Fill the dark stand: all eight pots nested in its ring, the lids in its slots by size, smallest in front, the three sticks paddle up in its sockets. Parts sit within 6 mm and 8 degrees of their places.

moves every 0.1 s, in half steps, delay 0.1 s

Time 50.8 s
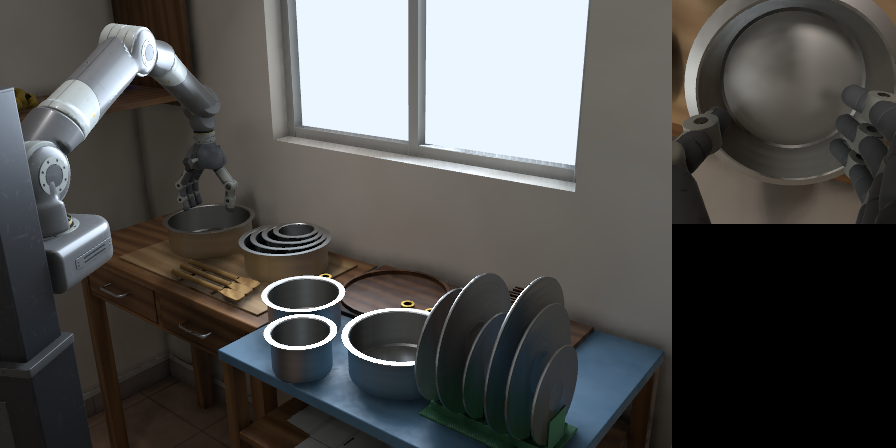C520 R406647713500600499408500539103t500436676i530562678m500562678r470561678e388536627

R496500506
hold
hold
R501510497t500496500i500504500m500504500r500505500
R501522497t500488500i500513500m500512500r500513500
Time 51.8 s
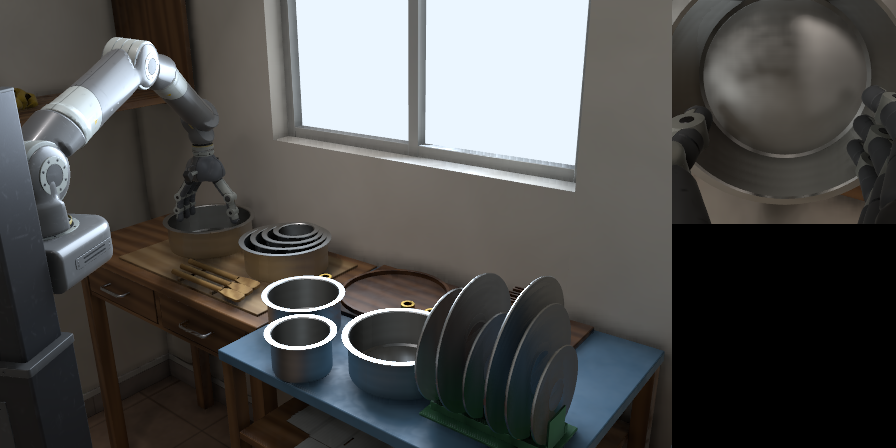C520 R405660714500600500408500538145t500415676i530584678m500584678r470584678e389544630

R500554500m500501500
R500542500
R499528498
R500512500
hold
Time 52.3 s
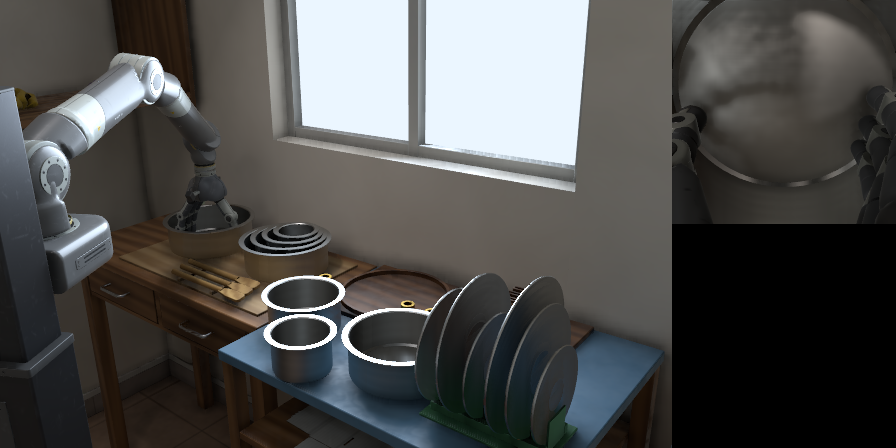C520 R405672714500600500408500538150t500412676i530585678m500586678r470585679e389550632

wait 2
Rt500491497i500510497m500510497r500510497
Rt500485493i500516493m500516493r500516493
Rt500483491i500516493m500516493r500516493
Rt500485491i500515492m500515492r500515492
Rt500489493i500515491m500515491r500515491
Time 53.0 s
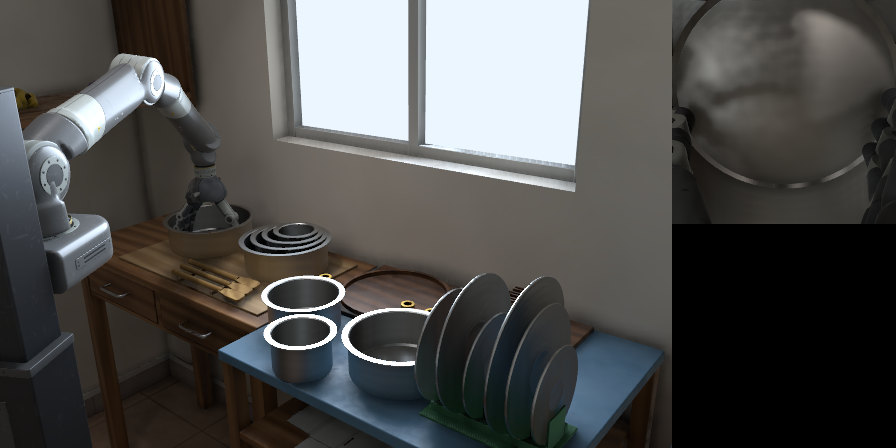C520 R405672714500600500408500538152t500398670i530601672m500601672r470601672e389550632

Rt500491494i500515491m500515491r500515491
Rt500490493i500515491m500513491r500515491
Rt500485489i500515490m500514489r500514490
Rt500477485i500514490m500514489r500514490
Rt500476484i500514490m500514489r500514490
